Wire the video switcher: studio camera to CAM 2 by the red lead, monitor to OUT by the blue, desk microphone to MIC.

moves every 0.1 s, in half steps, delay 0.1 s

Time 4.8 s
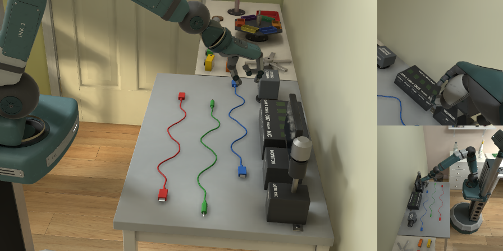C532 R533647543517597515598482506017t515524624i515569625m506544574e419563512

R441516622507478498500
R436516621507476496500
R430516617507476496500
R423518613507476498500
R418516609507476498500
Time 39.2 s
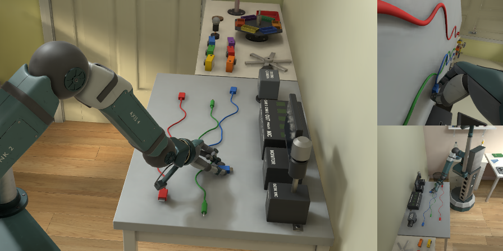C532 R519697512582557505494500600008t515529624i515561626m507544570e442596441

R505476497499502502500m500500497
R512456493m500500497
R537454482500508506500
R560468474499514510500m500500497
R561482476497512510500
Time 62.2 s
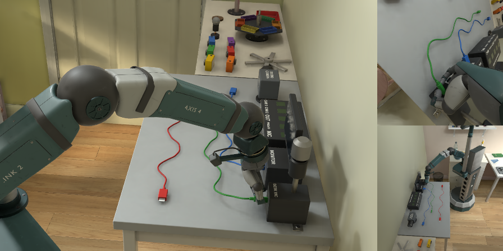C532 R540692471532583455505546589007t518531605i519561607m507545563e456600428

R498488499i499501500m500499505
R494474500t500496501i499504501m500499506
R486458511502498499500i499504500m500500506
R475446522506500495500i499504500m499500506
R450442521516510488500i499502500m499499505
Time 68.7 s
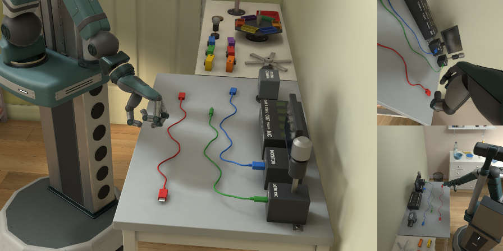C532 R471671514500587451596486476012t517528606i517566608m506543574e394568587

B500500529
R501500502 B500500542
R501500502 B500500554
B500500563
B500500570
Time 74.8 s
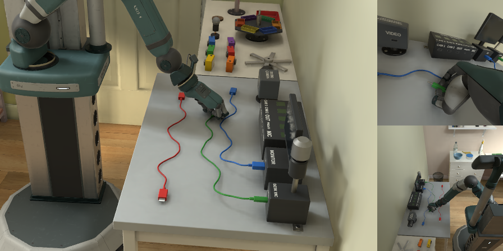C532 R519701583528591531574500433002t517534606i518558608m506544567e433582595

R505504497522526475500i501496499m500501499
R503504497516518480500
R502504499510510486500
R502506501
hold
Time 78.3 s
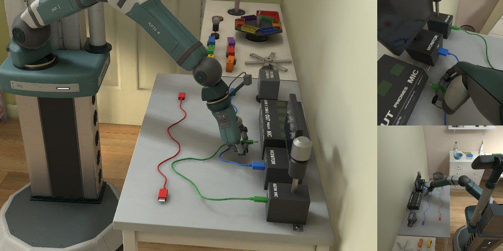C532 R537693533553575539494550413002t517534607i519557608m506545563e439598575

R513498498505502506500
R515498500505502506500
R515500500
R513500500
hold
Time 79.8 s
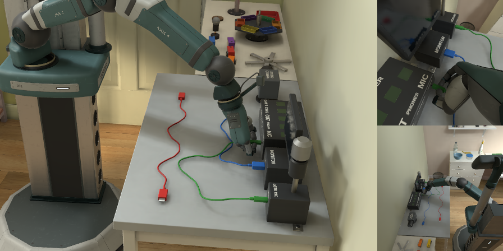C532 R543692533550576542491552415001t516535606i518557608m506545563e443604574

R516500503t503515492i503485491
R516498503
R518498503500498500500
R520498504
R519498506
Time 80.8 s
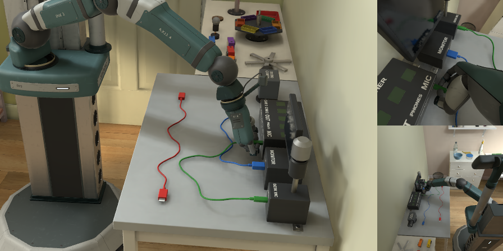C532 R545692533550576542492552415001t514536606i519557608m506545563e444606574

R498500501
hold
hold
R499500502t504513493i502486492
R498500501t503508496i501491495
Rt501503499i500497499
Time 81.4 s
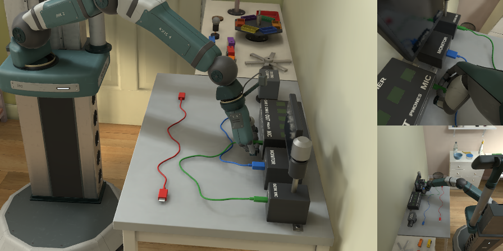C532 R544692533550576542492552415001t515535606i519557609m506545563e444606574

Rt500499500i500501500
Rt499496502i500503500
Rt500495501i500505500
hold
Rt500498499i500504500m500500501
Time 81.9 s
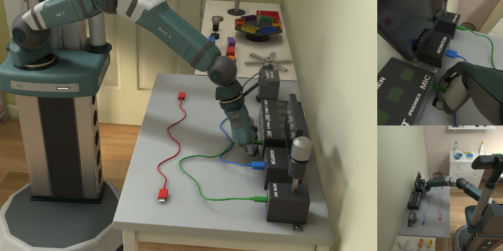C532 R544692533550576542492552415007t515531607i519561609m506545563e444606574

Rt501501499i499502499m500499505
R500498500t502501499m500500506
R498488499m500500506
R494474498t502497500i500503500m500500506
R482458491498500499500m500499505
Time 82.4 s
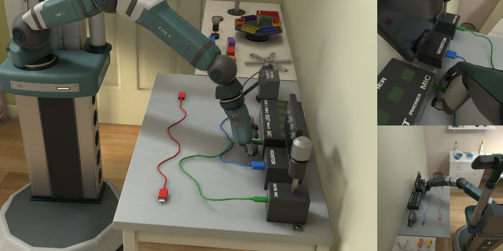C532 R544691532550576542492552415008t516531606i518563608m506545569e444605574

R470450489497498497500i500502500m500500502
R465450513488484492500m500499502
R464456544476468489500
R469470564470458487500
R475482570470458487500
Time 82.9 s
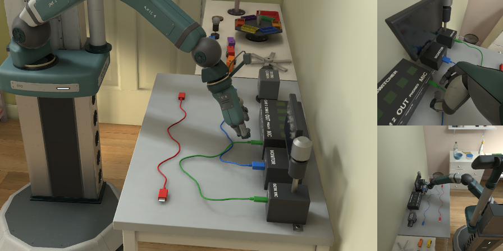C532 R536679537549577540508541409012t517528606i518566608m506544574e435591578

R481488572468458487500
R483488574468458487500
R482488576468460489500
R483488574466460488500
R483488574465462485500
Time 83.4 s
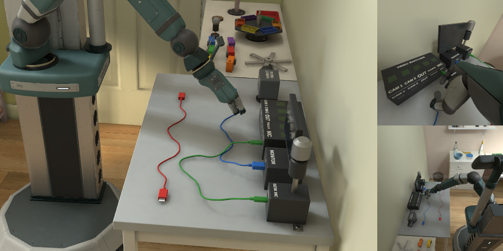C532 R530676555544583534546511412012t517528606i518566608m506543574e426579587

R482488576465462485500
R482488576464464487500
R484490575464466487500
R485490564470472487500
R489492551476478489500
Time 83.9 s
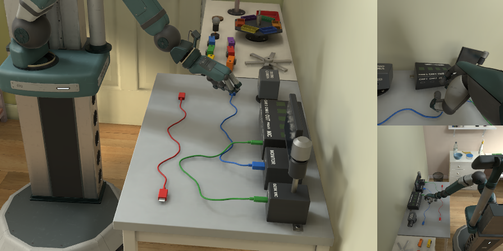C532 R526673573546586520572477434012t517528606i518566608m506543574e420573595

R495496530487488494500
R499500512496496499500
hold
hold
hold
hold
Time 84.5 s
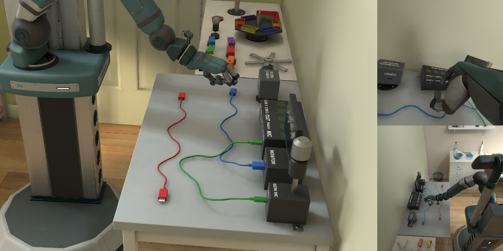C532 R524672578548586517576470442012t517528606i518566608m506543574e419572598

B498500499
B492500494
B482500486
B472501478
B463501471
B455501467
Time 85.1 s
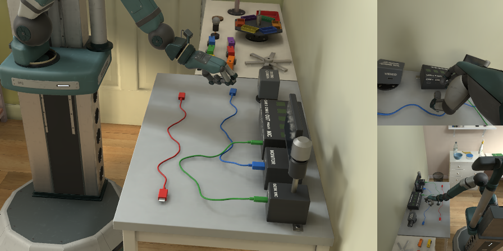C532 R523672579548586515574470439012t517528606i518566608m506543574e418572603

R500500500 B448502462
B441502455
R499498498 B436503451
B432503449
B430503447
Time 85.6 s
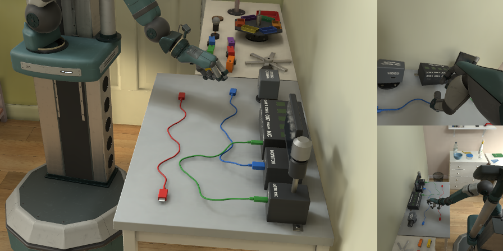C532 R518672586550586508564470429012t517528606i518566608m506543574e417572625

B429504447
B429504445
B431503449
B434503452
B438503453
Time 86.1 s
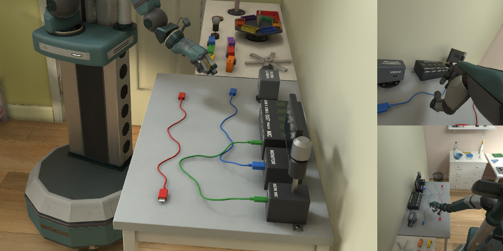C532 R512672596550586498548470418012t517528606i518566608m506543574e421572654

B443503456
B450502463
B458502469
R500502500 B466501475
B475501482
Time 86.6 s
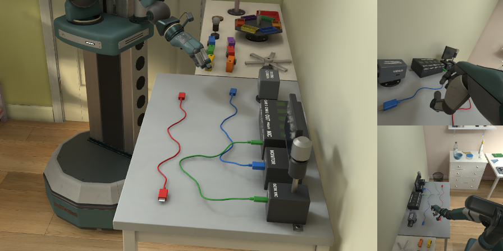C532 R509672604549586490535470412012t517528606i518566608m506543574e428572675

R502500501 B485501490
hold
hold
hold
hold
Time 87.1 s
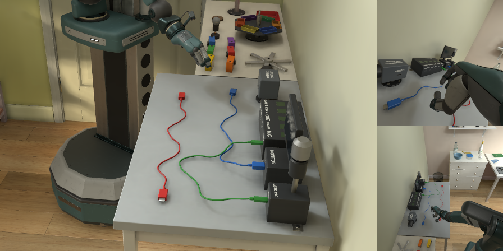C532 R510672607549586489532470410012t517528606i518566608m506543574e431572681

hold
B500500500
Rt500497505i498505507
Rt501487514i497518515
Rt499471517i497532516
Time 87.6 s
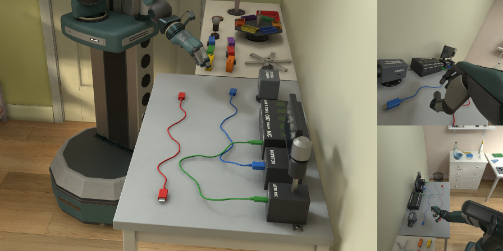C532 R510672607549586489532470410015t517526609i517569612m506543574e431572680

Rt498467512i499530509
Rt500474504
Rt499487499i501509498
Rt499494499
hold
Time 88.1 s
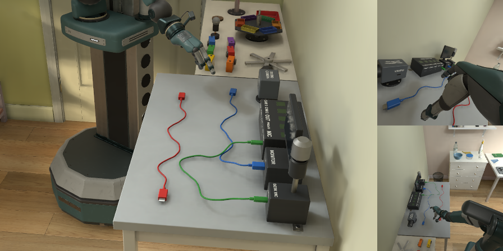C532 R510672607549586489532470410068t517491624i515603624m506543574e431572680

hold
Rt500499500i500501500
hold
R502500501499498502500t500505501i500490502
R511504505495490511500t500513501i500481502
R522510509491482522500t500513501
R535516515487472532500t500512501i500487500
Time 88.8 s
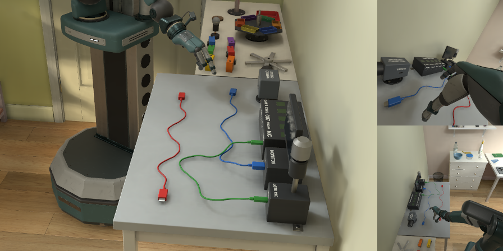C532 R511673608545589489538470413059t515494624i515592625m506543574e431572680

R542520519482464539500i500488500
R546522520482460541500t500504498i500488500
R546522520482458541500t500507499i500488500
R546524522482458539500t500510500i500495500
R545522524483456537500t500511500i500495500
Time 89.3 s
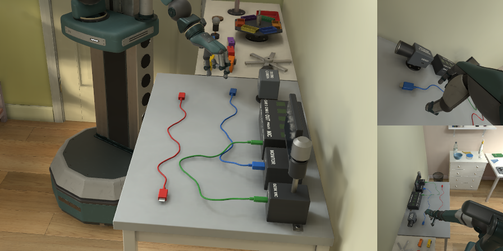C532 R521679612516597484574478437036t515507624i515574625m506543574e438576679

R545524524483456537500t500511500i500496500
R543524523484456535500t500510500
R538520519485460529500t500501500i500497500
R528514517488468521500t500502499i500495499m500500498
R516508511495482511500t500501500i500499500m500500501
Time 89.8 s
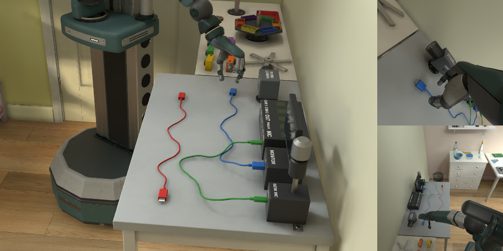C532 R530684616495596473595496469022t515520625i515570625m506543574e447582678

Rt500505499i500497499m500500499
R501500502500500500500t500504500i500502500m500500501
Ri500498500
Ri500502501m500500501
Rt500502500i500498500m500500499
R501508502t499500500i500502500m500500501
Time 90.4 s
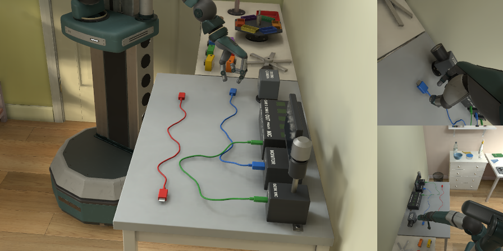C532 R532686617493595470597500477017t516524624i515568625m506543574e449583678

R506520508500498500500
R509534511
R508540509500498500500
R505540506
R501532502
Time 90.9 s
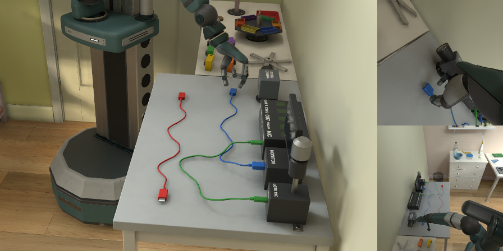C532 R533692619493595470597500478018t515524624i516570625m506543575e452586677

R499522502
hold
hold
hold
Rt500504500i499496500
hold
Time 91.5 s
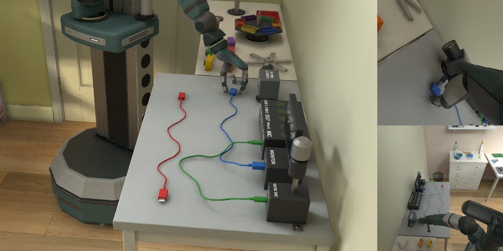C532 R534697619493595470598500478018t515524624i516570625m506543575e453588676

hold
Rt500504500i500495500
hold
Rt500503500i501495500
Rt500503500i501495500
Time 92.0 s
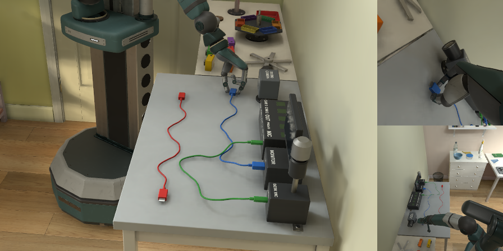C532 R534697619493595470598500478009t515529624i515564625m506543575e453588676

Rt500502499i500497499m500500499
R501500498504506499500i500497499m500500497
R501500496511516497500
R502500492519526493500t500504499m500500497
R501500488526536491500m500500497
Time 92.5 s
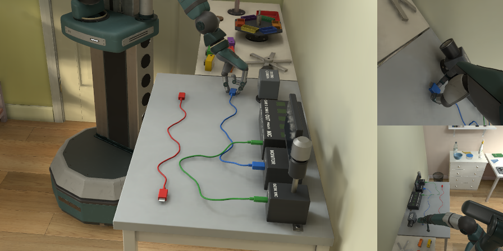C532 R534697619493597476596500471009t515529624i515562625m507543572e453588676

R502498486529542488500
R501500488527544485500
R501500488526544483500
R499500489524544482500t501503500i500497499
R499500489523542480500
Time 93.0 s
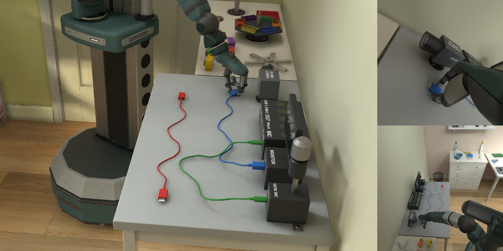C532 R535697617502600502578500437008t515530624i515562625m507544570e454590673

R497502489521542477500
R497502489520542475500
R496502491519542472500
R498502493517540470500
R498502493516540467500
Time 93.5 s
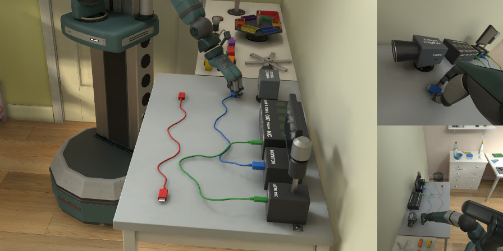C532 R535697615528595515548500412008t515529624i515562625m507544570e452590672

R496504493515538463500
R495504494512534460500
R495506494510532459500
R495508494509528457500
R497508497507526454500
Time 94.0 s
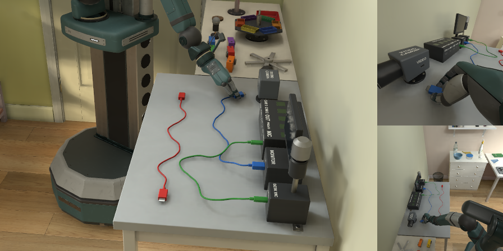C532 R536697613563577511518500402008t515529624i515562625m507544570e452590671

R497508497506522452500
R497508497503518453500
R497508497501512461500
R498508499500508473500
R500506500
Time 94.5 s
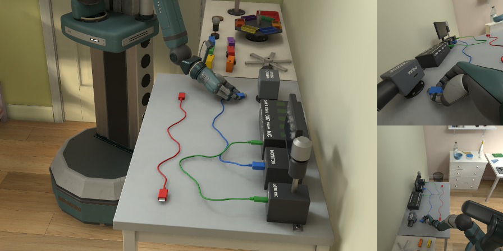C532 R536698612588547501501500400008t515529624i515562625m507544570e456597667

hold
R500502500500500500500
hold
hold
Rt500505498i501496499
Rt500511497i501491498m500500499
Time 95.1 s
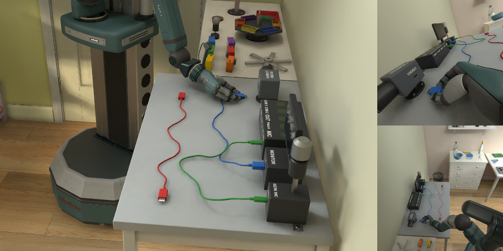C532 R536698612590544500500500400008t516529624i515562625m507544570e457600666

Rt501517495i503485495m500500497
R500496500t501518494i503483494
R501476498t501518494m500500497
R500452492m500500497
R495440467499504502500i502483494m500500497
